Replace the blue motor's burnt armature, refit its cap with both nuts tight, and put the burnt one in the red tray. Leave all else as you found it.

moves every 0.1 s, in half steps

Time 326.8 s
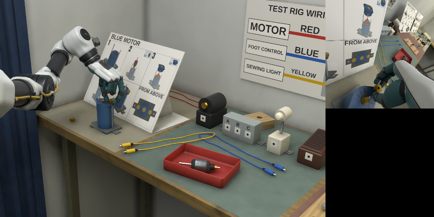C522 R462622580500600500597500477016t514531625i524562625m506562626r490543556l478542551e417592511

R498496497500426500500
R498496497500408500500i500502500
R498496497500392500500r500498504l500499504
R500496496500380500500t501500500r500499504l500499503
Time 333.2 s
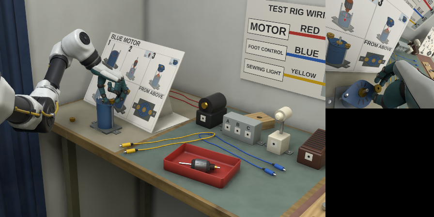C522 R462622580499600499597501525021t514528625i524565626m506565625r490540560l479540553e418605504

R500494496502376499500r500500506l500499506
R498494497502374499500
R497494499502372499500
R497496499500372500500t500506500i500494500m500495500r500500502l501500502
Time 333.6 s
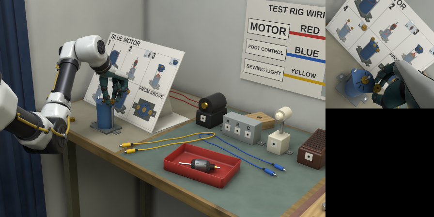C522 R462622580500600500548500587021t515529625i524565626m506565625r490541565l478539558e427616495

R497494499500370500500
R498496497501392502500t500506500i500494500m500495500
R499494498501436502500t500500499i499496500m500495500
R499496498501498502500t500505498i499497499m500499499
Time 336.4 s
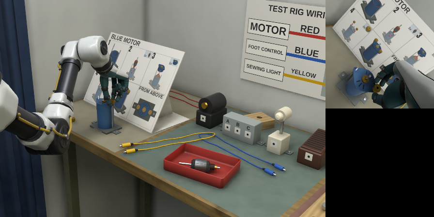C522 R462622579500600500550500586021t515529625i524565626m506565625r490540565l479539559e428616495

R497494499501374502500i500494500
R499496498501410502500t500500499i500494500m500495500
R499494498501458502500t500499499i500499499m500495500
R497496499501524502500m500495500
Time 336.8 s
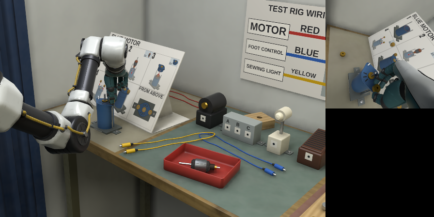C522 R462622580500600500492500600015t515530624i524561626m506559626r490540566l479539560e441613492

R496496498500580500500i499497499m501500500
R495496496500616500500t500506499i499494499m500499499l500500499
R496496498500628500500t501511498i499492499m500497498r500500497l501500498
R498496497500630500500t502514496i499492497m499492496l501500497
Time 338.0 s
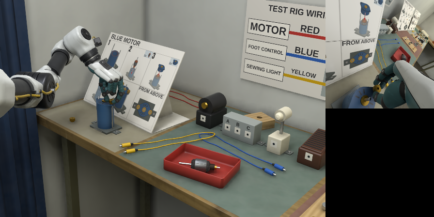C522 R462622579500600500593500464011t514531624i524558626m506558625r490541558l479540553e417590511

R498494497500520500500
Rt504513496r500501499l500501499
hold
hold
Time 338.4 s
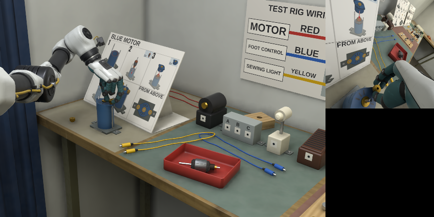C522 R462622579500600500592500460011t514531624i524558626m506558625r490542557l479541552e418586513

Rt502507499i499496499m500497499
R497496499500498500500t499500500i500499500m500500501l500499501
R497496499500476500500t500498500i500502500m500502500
R497496499500452500500t500496500i500504500m500504500
R498498497500436500500t500496500i500505500m500504499
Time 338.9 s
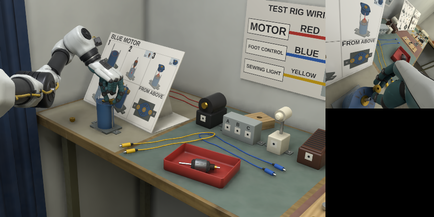C522 R462622580500600500596500473016t514529624i524560626m506561626r490542557l478540553e417592511

R498496497500424500500t500497500
R498496497500406500500t501500500i500505500m500502500r500499502l501500502
R498496497500390500500i500503499m500502500l501499502
R500496496502378499500r500499506l501499505
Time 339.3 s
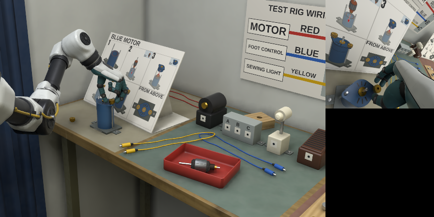C522 R462622580499600500595501530022t514527624i524566626m506564625r491541558l479539554e418608502

R498496497502372499500i500500499r500499504
R498496497502372499500t500501500m501500500l500500502
R497496499500372500500t500505500i500495500m501495500r500500504l500501503
R497496499500372500500i500496500
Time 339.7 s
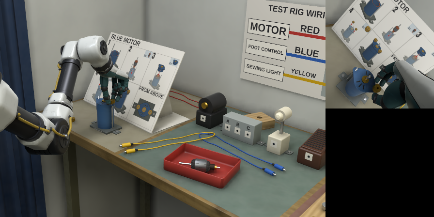C522 R462622579500600500551500586022t515528624i524566625m506565625r491540563l479539557e430616494

R497496499500386500500t500505500i500496500m500495500
R498494497501428502500t500499500i500495500m500495500
R497494499501484502500t500499500m500499500
R496496498501550502500t500503499i499499499m500499499
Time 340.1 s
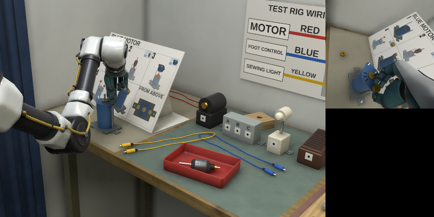C522 R462622580500600500493500600015t515530625i525561626m507560626r491540566l479539560e441613492

R496496498500598500500t501509498i499498499m499497498r499500499l500500499
R496496498500622500500t501514496i499497498m499495497r500500497l500500497
R497496499500628500500t502514496i499495498m499493497l501500497
R497496499500630500500r500500497
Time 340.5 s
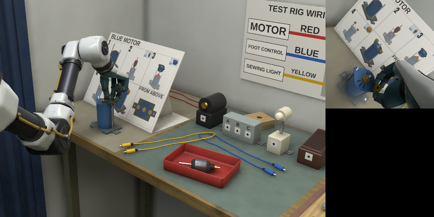C522 R462622579499600500558501581012t514533624i524560625m506559625r490540563l479540558e427616495

R499494498499628498500r500500497l501501498
R499494498499626498500i499495499l500500498
R497494499499622498500r500500497l500500498
R499494498499602498500r500500497l500500498
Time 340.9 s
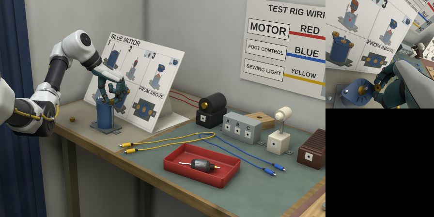C522 R462622579499600500597501523012t514532624i524560625m506559625r490540561l479540555e418605504

R499494498499584498500
R499494498499572498500r500501497l500501498
R499494498499560498500t502507498i499498499m500497499r500500499l500500499
R499494498499536498500t500501500i500499500m500499500r500500501l500500501
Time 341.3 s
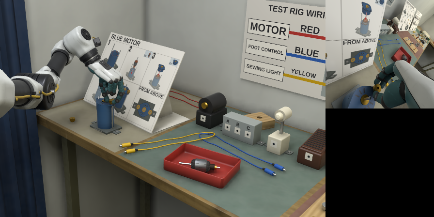C522 R462622580500600500594500466012t514532624i524560625m506559625r491541558l479541553e417589512

R499494498500504500500t500498500i500502500m500502500
R499494498500470500500t500496500i500504500m500504500
R498496497500446500500
R497496495500432500500
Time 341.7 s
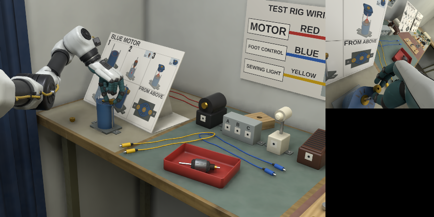C522 R462622580499600500597500477019t513529624i524563625m506563625r491540559l478540554e417594510

R498496497502416499500t501500500m500502500r500500502l500500501
R498496497502398499500t501500500i500501500r500500503l500500502
R498496497500384500500t501500500r500500504
R498496497500376500500t501500500m501501500r499500504l500500502
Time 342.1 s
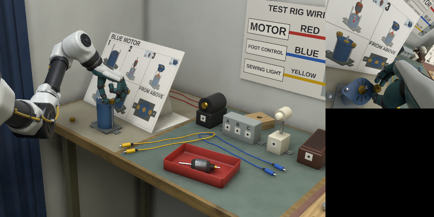C522 R462622579499600500592501538021t514528624i524564625m506565625r491540562l478540556e419610501

R499494498502374499500
R499496498502372499500t501501500m501499500r500500503l501499503
R499494498502372499500t500505500i500496500m500495500r500500502
R497496499500372500500
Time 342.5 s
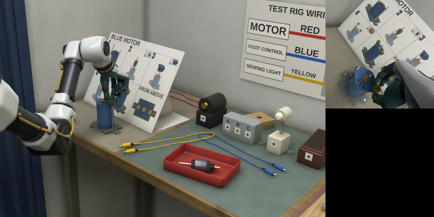C522 R462622579500600500534500594019t515530624i524564625m507564625r490540566l479539559e432616493

R497494499500402500500t500504500m500495500
R497494499501448502500t500499500i500496500m500495500
R496496498501512502500i500501500m500497500
R496496498501572502500t500506499i500499500m500499499r500500499
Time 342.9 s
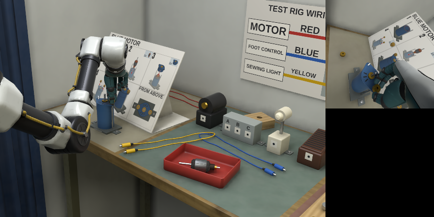C522 R462622580500600500492500600015t515530625i524561625m507559626r490540566l479539559e440614492

R496496498500610500500t501512497i499497499m500497498r500500497l500500498
R496496498500626500500t502515496i499494498m499495497
R497496499500628500500t503513496m499494497r500500497l501500497
R497496499499630498500t503513496i499494498m499493497r500500497
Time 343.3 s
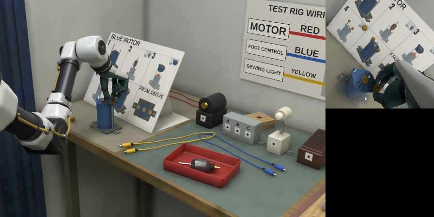C522 R462622579499600500565501576012t514533624i524560625m506559625r490540564l479539557e425615496

R497494499499626498500r500500497l501501498
R497494499499626498500r500500497l500500498
R498494501499614498500r500500497l500500498
R499494498499596498500
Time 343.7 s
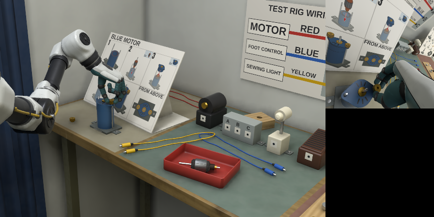C522 R462623579499600500600501508012t513533624i524560625m506559625r490540560l479540554e417603505

R499494498499580498500r500501497l500501498
R499494498499570498500
R499494498499550498500
R499494498502526499500t505513497r500501499l500501498
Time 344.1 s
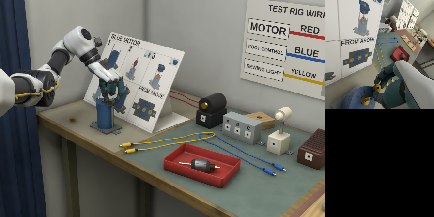C522 R462623579500600500594500466011t513533624i524560625m506559625r490541558l479541553e417588512

hold
hold
Rt505513496r499501499
Rt503508498i499497499m500496499r500501499
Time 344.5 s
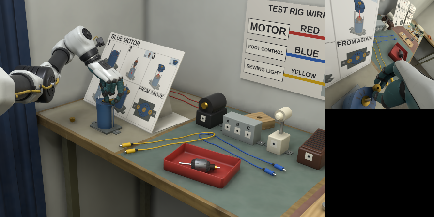C522 R462622579500600500592500460011t514533624i524560625m506559625r490541557l478541551e418587513

Rt500501500i500499500m500499500r500499500
R500494500500492500500t500498500i500502500m500502500r500499501
R500494500500470500500t500496500i500504500m500504500
R499496498499446498500t500496500i500504500
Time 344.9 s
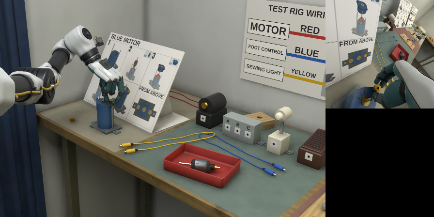C522 R462622580499600500593501463015t513531625i524561625m506561626r490541557l478541551e417589512

R497496495499434498500i500502500
R497496495500420500500m500502500r500500502l500499501
R498496497500402500500t501500500l500498505
R500496496500384500500i500501501r500501504
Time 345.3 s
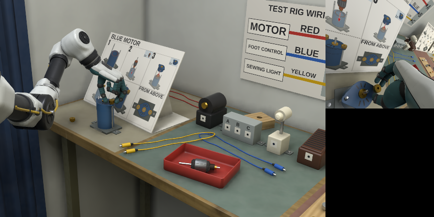C522 R462622580499600500599501517021t513528625i524564625m506564626r490541559l478540552e418605504

R501494497502376499500m501501500r500499504
R499494498502372499500i500501500r500500503
R499496498502370499500t501500500r500500502l501500502
R496496498500370500500t501507500i500493500m500494500r500500504l501500504
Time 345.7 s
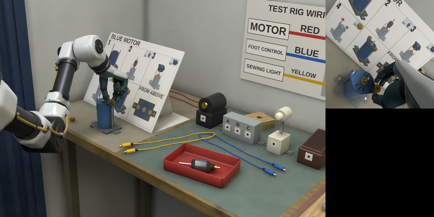C522 R462622579500600500555500584022t514528625i524565625m507565626r490541562l478539556e427616495

R496494498500372500500i500495500
R497494499501398502500i500494500m500494500
R499494498501444502500t500502499i500497499m500499499
R497494499501506502500t500507498i499495499m500498499
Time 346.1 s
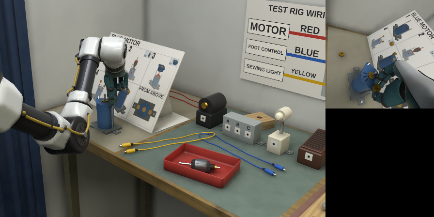C522 R462622579500600500492500600014t516531625i524561626m506560626r490540566l479539560e441613492

R496496498500566500500t500512496i499493498m500496498r500500497l500500497
R496496498500608500500t500511497i499494498
R497494499500624500500t502512496r500500497l501500497
R497494499500630500500t503513497i498494498m499495498r500500497l501501498
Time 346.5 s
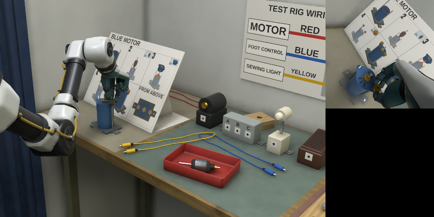C522 R462622579499600500546501589012t513533624i524560626m507560625r490540563l479539557e430616494

R497494499499630498500t504514496i498493498m499494498r500500497l501501498
R497494499499628498500l500500498
R499494498499626498500r500500497l500500498
R499494498501614497500l500500498
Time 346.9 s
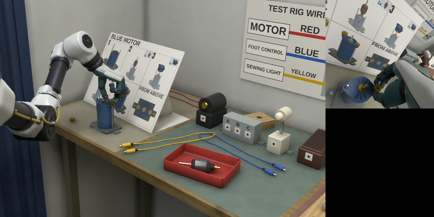C522 R462623579499600500596501527011t514533625i524560626m506559625r490540560l479540554e418608502

R499494498501598497500
R500494500499582498500r500501498l500501498
R500494500499572498500t503513496i499494498m500496498
R499494498499552498500t502506498i500497499m500498499r500500499l500500499
